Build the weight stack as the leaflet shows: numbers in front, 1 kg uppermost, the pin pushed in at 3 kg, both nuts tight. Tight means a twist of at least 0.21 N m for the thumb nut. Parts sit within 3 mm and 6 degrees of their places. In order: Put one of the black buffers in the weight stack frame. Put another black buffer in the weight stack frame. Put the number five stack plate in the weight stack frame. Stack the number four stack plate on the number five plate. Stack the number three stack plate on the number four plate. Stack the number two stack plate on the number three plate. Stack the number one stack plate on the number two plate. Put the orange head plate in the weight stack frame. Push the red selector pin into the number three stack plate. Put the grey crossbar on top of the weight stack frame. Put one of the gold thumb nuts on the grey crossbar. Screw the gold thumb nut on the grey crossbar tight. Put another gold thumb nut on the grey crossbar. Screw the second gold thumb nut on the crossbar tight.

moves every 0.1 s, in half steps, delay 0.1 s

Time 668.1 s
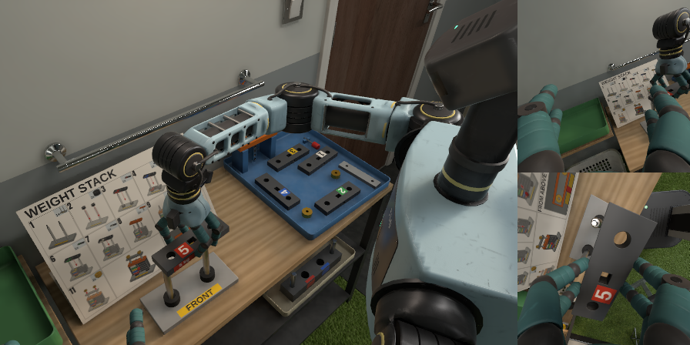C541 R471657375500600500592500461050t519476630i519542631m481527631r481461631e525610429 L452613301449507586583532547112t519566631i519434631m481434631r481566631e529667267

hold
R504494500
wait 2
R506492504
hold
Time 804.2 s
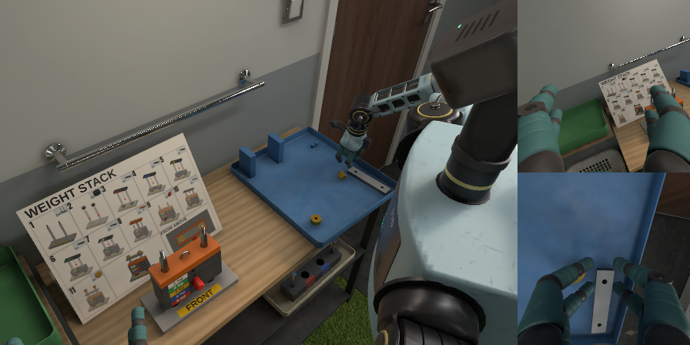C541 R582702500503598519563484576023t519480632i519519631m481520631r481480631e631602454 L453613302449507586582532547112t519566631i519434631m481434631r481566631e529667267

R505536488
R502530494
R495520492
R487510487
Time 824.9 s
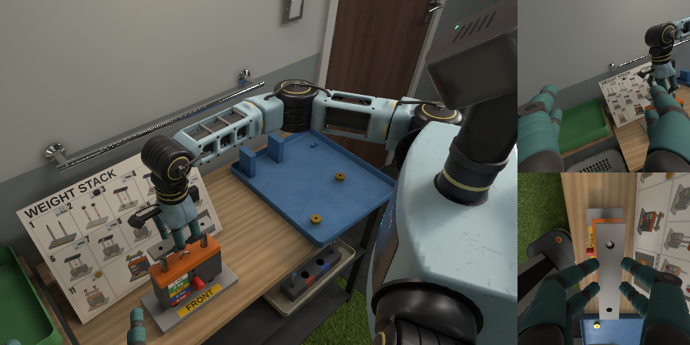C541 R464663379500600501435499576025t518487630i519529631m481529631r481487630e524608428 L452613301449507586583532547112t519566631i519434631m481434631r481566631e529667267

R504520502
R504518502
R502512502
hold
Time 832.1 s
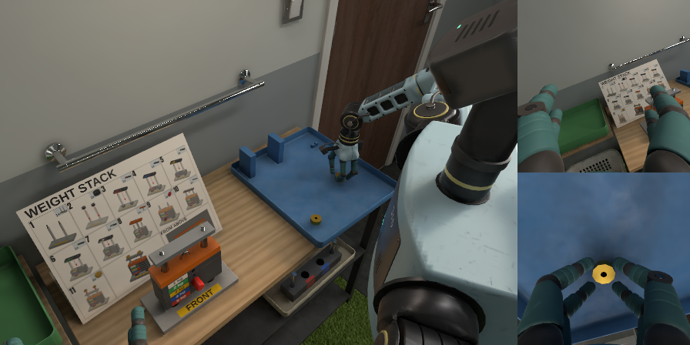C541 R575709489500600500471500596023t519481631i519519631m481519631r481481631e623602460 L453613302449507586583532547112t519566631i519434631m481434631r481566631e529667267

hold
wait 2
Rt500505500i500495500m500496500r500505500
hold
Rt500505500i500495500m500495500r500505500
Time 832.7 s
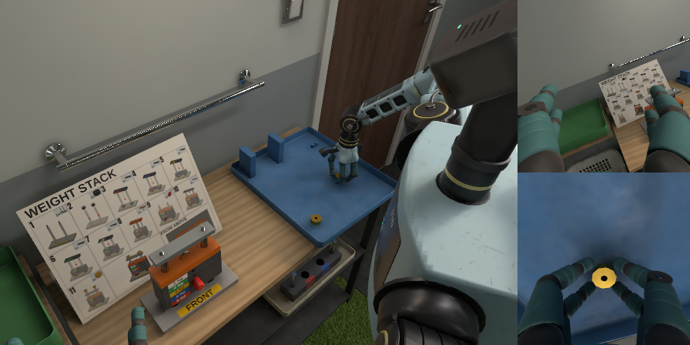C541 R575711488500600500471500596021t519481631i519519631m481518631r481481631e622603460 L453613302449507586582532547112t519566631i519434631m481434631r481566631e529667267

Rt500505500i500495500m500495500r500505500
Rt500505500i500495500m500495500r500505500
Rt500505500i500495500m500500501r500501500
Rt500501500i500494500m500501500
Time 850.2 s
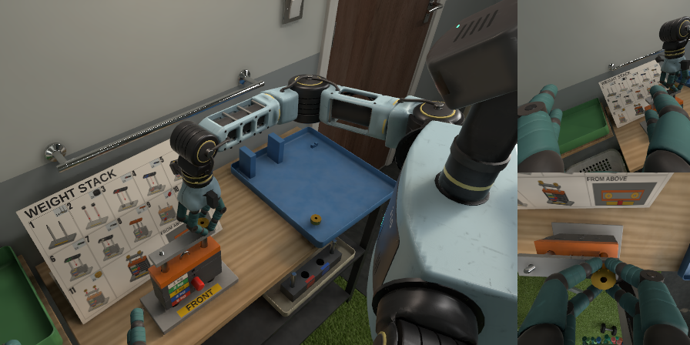C541 R475663391500600500578500562002t519491630i519509630m481509629r481491630e533612442 L452613301449507586583532547112t519566631i519434631m481434631r481566631e529667267

R502498502500638500500
R502498502500638500500
R502498502500638500500
R502498502500640500500e498498498
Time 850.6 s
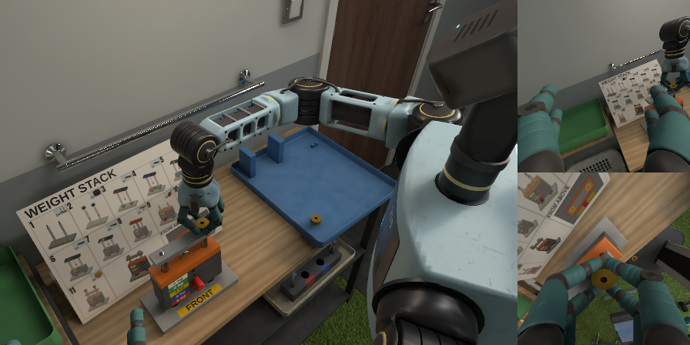C541 R475663391500600500599500486002t519491630i519509630m481509629r481491630e533613442 L452613301449507586583532547112t519566631i519434631m481434631r481566631e529667267

R502498502500640500500
R502498502500640500500
R502498502500638500500
R502498502500638500500
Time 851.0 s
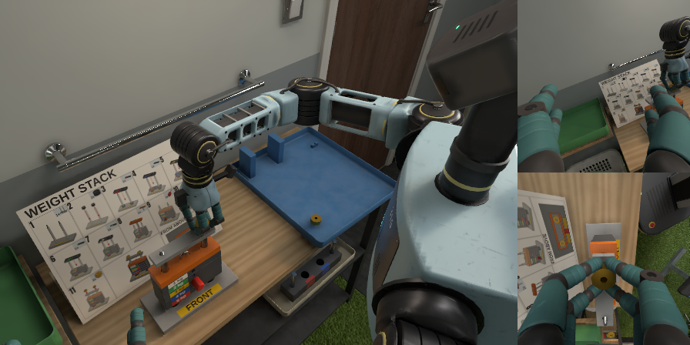C541 R475663391500600500557500418002t519491630i519509630m481509629r481491630e533613441 L452613301449507586583532547112t519566631i519434631m481434631r481566631e529667267

R504498502500636500500
R504498502498628500500
R504498502498610500500
R504496502498574500500
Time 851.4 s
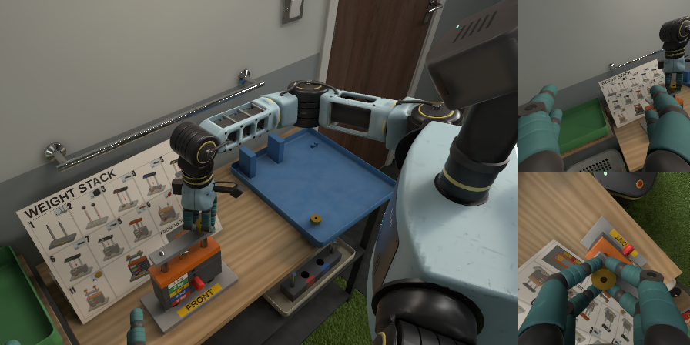C541 R475663391500600500482500402002t519491630i519509630m481509629r481491630e533615441 L452613301449507586583532547112t519566631i519434631m481434631r481566631e529667267

R504496502500538500500
hold
Rt499504498i500489495m500491496r500511495
Rt499505497r500512494
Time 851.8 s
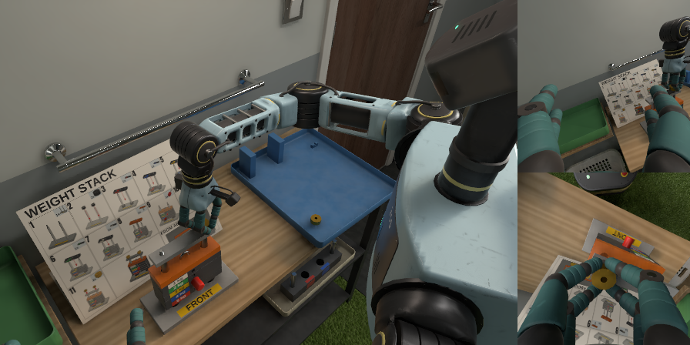C541 R475663391500600500459500409003t519491629i519510630m481510630r481491630e533615441 L452613301449507586583532547112t519566631i519434631m481434631r481566631e529667267

Rt500505498r500511495
Rt500504498i500491495m500492496r500509495
Rt500498500i500498498m500499499r500501498
Rt499492501i500506500m500507500r500493500
Rt499491501i500509501m500509501r500490501
Rt499491501i500510501m500509501r500489501
Rt500496501i500507501m500507501r500493501
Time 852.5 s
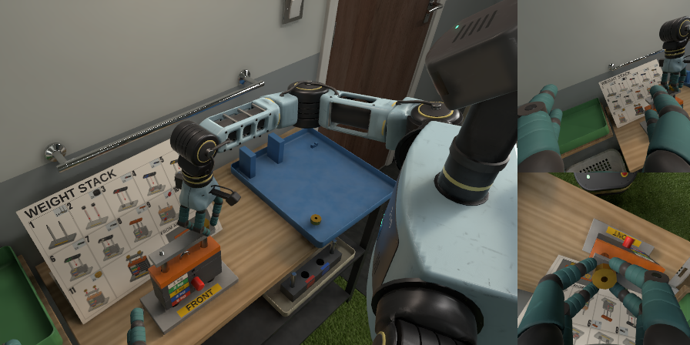C541 R475662391500600500459500409017t518483630i519516631m481516630r481484630e533615441 L452613301449507586583532547112t519566631i519434631m481434631r481566631e529667267

Ri500503501m500503501r500497501
Ri500500501m500500501r500500501
R502500502500482500500i500499500m500499500r500501500
R502500502500448500500
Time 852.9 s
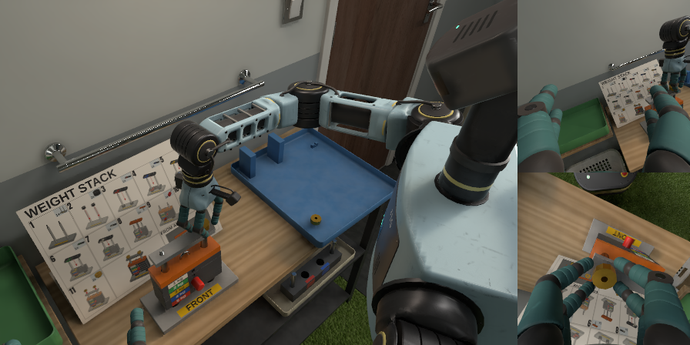C541 R475662391500600500459500409024t518480631i519520632m481520631r481480632e533615441 L452613301449507586583532547112t519566631i519434631m481434631r481566631e529667267

R502500502500412500500
R502500500500384500500
R502498500500368500500
R502498500500362500500
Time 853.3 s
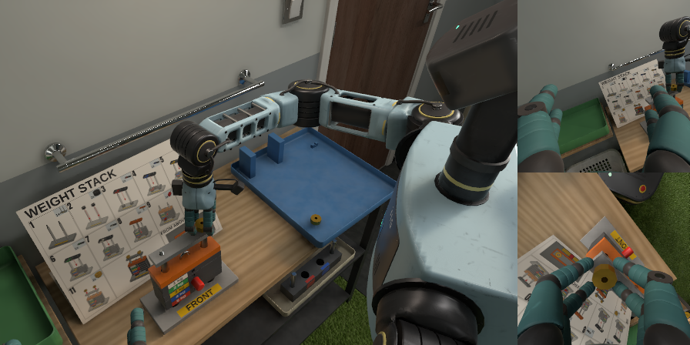C541 R475663391500600500510500400024t519480631i519520631m481519631r481481631e533615441 L452613301449507586583532547112t519566631i519434631m481434631r481566631e529667267

R502498500500360500500
R502500502500360500500
R502500502500358500500
R502498502500358500500
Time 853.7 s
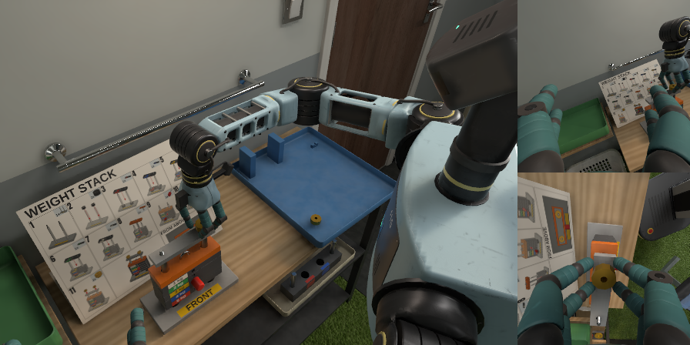C541 R475663391500600500580500440024t519480631i519520631m481519631r481481631e533613441 L452613301449507586583532547112t519566631i519434631m481434631r481566631e529667267

R502498500500360500500
R504498500500360500500
R504498500500360500500
R504498502500360500500
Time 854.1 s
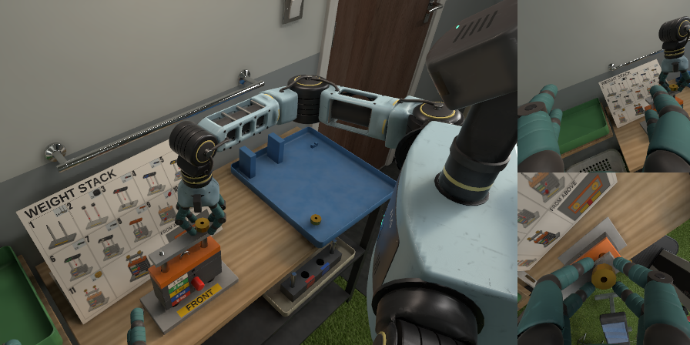C541 R475663391501600500598499519024t519480631i519520631m481519631r481481631e532612441 L452613301449507586583532547112t519566631i519434631m481434631r481566631e529667267

R502500502498360500500
R502500502498360500500
R502498502498358500500
R502498500500358502500
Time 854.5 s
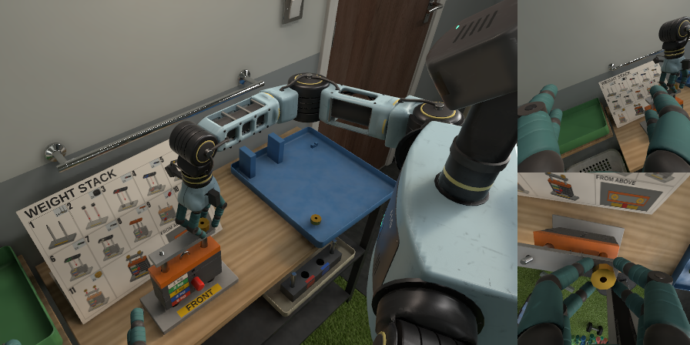C541 R475663391501600500553499585024t519480631i519520631m481519631r481481631e532611442 L452613301449507586583532547112t519566631i519434631m481434631r481566631e529667267

R502498500500360502500
R502500500500360500500
R502500502500360500500
R502500502500360500500
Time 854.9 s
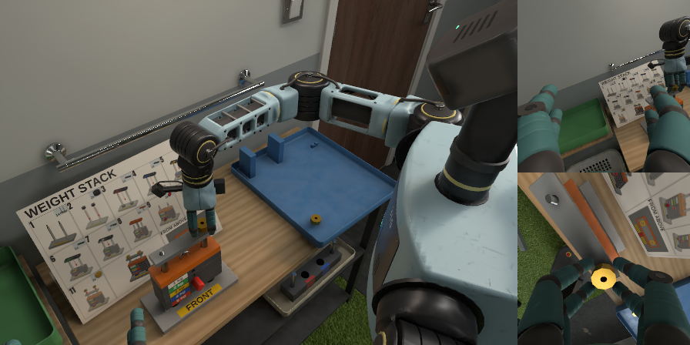C541 R475663391500600501472500596024t519480631i519520631m481519631r481481631e532610442 L452613301449507586583532547112t519566631i519434631m481434631r481566631e529667267

R502498502498360500500
R504498502500360500500
R502498502500358500500
R502498500500358500500
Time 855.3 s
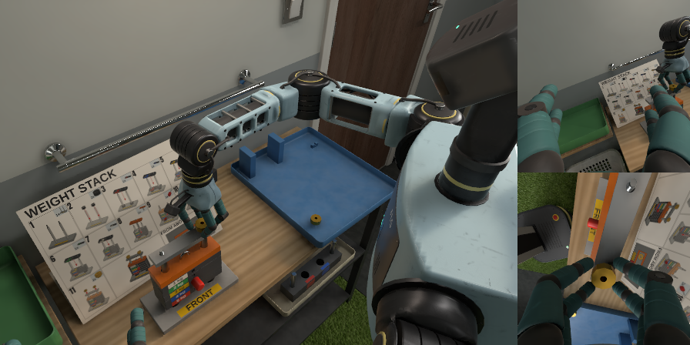C541 R475663391500600500410500545024t519480631i519520631m481519631r481481631e532609442 L452613301449507586583532547112t519566631i519434631m481434631r481566631e529667267

R502498500500366500500
R502500500500378500500
R504500502500406500500
R504500502500444500500
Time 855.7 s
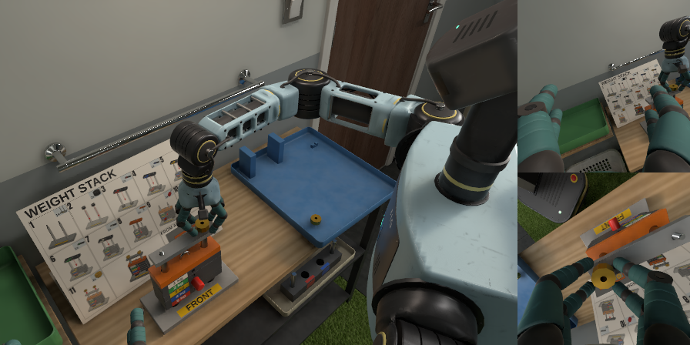C541 R475663391500600500405500469024t519480631i519520631m481519631r481481631e532609442 L452613301449507586583532547112t519566631i519434631m481434631r481566631e529667267

hold
hold
R502498500
hold
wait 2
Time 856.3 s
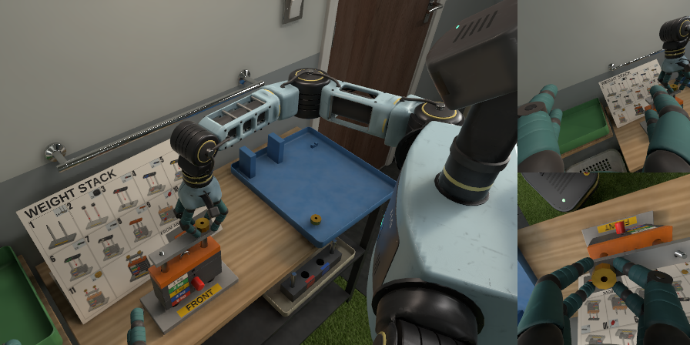C541 R475662391500600500411500454024t519480631i519520631m481519631r481481631e533609442 L452613301449507586583532547112t519566631i519434631m481434631r481566631e529667267

R502500502500502500500t500505500i500495500m500495500r500505500
R502500502500506500500
R502500502500508500500t500505500i500495500m500495500r500505500
R502498500500510500500t500505500i500495500m500495500r500505500
R504498500500510500500t500505500i500495500m500495500r500505500
